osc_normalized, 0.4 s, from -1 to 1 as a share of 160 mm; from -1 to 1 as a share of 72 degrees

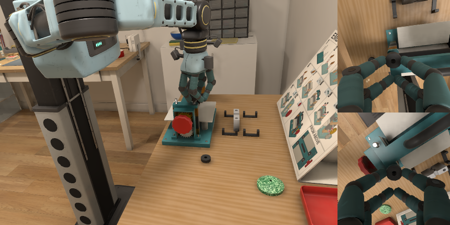R 434 -99 954, 0 0 -100, 54 84 0, 22, tips 18 -18 131, 19 20 131, -19 7 127, -19 -8 127. L 401 82 952, 0 0 -100, -13 -99 0, 21, tips 19 17 131, 19 -19 131, -19 -6 127, -19 7 127. Base. Camera 546 -757 1257, -26 85 -46, 96 24 -10

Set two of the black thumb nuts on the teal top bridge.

[-0.002, -0.007, -0.030, 0.003, -0.004, -0.042, 0.87, 0.000, 0.000, 0.000, 0.000, 0.000, 0.000, 0.000, 0.000, 0.000, 0.000, 0.000, 0.000, 0.002, 0.009, -0.029, -0.005, -0.003, -0.034, 0.90, 0.000, 0.000, 0.000, 0.000, 0.005, -0.006, 0.000, 0.002, 0.000, 0.000, 0.001, 0.000, 0.000, 0.000, 0.000]
